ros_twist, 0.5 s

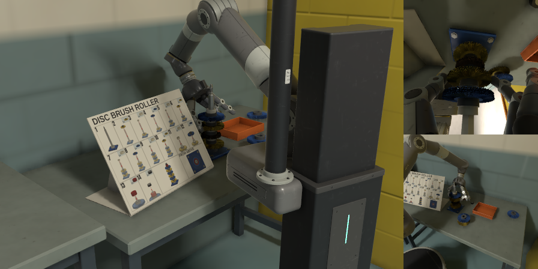R 547 1 116, -52 -22 -83, 38 -92 0, 94, tips 0 -63 176, 30 119 161, 0 54 178, -30 117 164. Base. Camera -873 792 651, 83 -44 -34, -47 -88 0

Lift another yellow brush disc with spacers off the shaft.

twist: {linear: {x: 0.000, y: 0.000, z: 0.039}, angular: {x: 0.00, y: 0.00, z: 0.00}}
gripper: {position: 0.078}
thumb: {thumb_x: 0.000, thumb_y: 0.006, thumb_z: -0.001}
index: {index_x: 0.000, index_y: -0.026, index_z: 0.017}
middle: {middle_x: 0.000, middle_y: -0.004, middle_z: 0.000}
ring: {ring_x: 0.000, ring_y: -0.021, ring_z: 0.015}
cmd_vel: {linear: {x: 0.000, y: 0.000}, angular: {z: 0.000}}
